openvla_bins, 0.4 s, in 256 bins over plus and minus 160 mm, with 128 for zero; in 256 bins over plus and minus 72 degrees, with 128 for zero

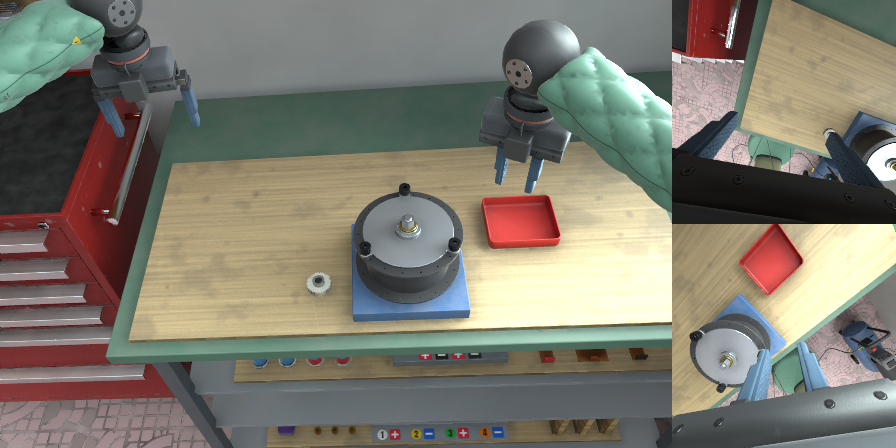R 262 -66 875, 9 63 77, 88 32 -36, 33. L -283 -160 946, 8 63 77, 99 -13 0, 110. Camera 930, -8 -63 -77

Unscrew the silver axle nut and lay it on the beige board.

51 138 156 131 146 150 76 128 128 128 128 128 128 255
